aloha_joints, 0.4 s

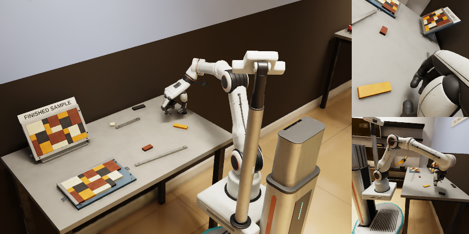R joints 21 24 86 14 95 -136, 619 -56 895, 2 8 -100, 27 96 8, 17, tips 24 39 154, 24 94 156, 9 62 105, -14 57 94, -30 55 84. Torso joints 350. Base. Camera -754 1153 1982, 64 -57 -52, -66 -75 2
[0.372, 0.415, 1.502, 0.239, 1.654, -2.373, 0.13, 0.024, 0.039, 0.154, 0.024, 0.094, 0.156, 0.009, 0.062, 0.105, -0.014, 0.057, 0.094, -0.030, 0.055, 0.084, 0.350, 0.000, 0.000, 0.000]

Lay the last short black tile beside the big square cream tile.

[0.469, 0.601, 1.260, 0.157, 1.742, -2.415, 0.13, 0.024, 0.040, 0.155, 0.024, 0.094, 0.156, 0.009, 0.062, 0.105, -0.015, 0.057, 0.094, -0.030, 0.055, 0.084, 0.350, 0.000, 0.000, 0.000]
